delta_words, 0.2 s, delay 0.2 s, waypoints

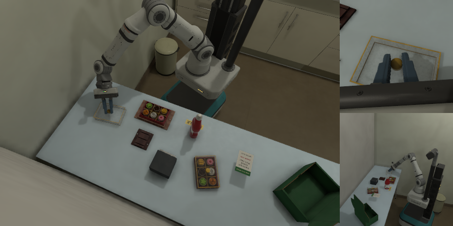R -294 879 468, 8 64 -76, -99 -2 -12, 18. Base. Camera 1618, 2 88 47, 100 -3 0

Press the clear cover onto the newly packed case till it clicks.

R right 3 up 18 tipaway 0 close 18 B500500500
